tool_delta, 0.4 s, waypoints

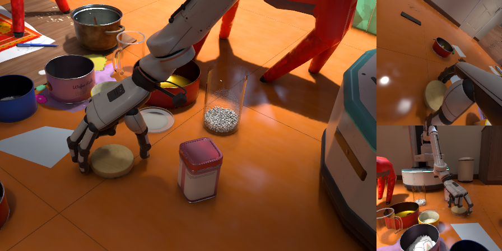R -127 685 749, 0 100 0, -94 0 -33, 121, tips 22 -5 176, 34 137 178, 9 137 178, -14 57 94, -30 55 84. Camera 713, 4 61 79, 100 -7 0

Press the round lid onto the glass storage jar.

R499500500500500500480t500512500i500488500m500489500r500500500l500500500
